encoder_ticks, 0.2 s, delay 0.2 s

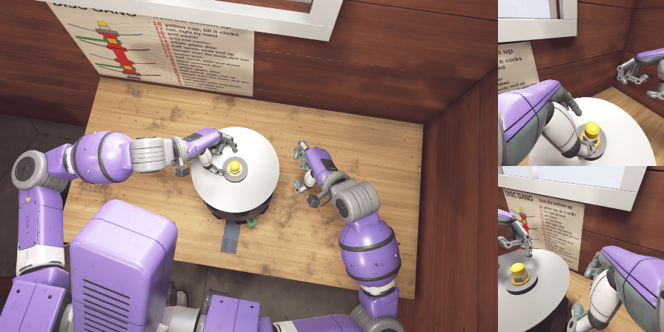R joints 67 75 -16 112 97 -70 27, 482 -273 380, -6 46 -89, 98 18 3, 31, tips 16 15 107, 16 79 107, 6 44 75, -10 40 66. L joints 109 27 -67 112 67 -66 76, 480 -105 382, -19 -54 -82, -94 33 0, 32, tips 15 -14 124, 15 -80 125, 7 -43 74, -10 -40 66. Torso joints 391. Base. Camera 219 -202 1349, 25 4 -97, 17 -99 0
2815,2901,1863,3321,3151,1252,2357,31,16,15,107,16,79,107,6,44,75,-10,40,66,3289,2356,1290,3324,2810,1293,2912,32,15,-14,124,15,-80,125,7,-43,74,-10,-40,66,391,0,0,2048

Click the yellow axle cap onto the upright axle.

2810,2902,1862,3321,3151,1256,2355,31,16,15,107,16,78,108,6,44,74,-10,40,66,3348,2424,1345,3285,2949,1265,2816,32,15,-15,124,15,-80,125,7,-44,73,-10,-40,65,393,0,0,2048
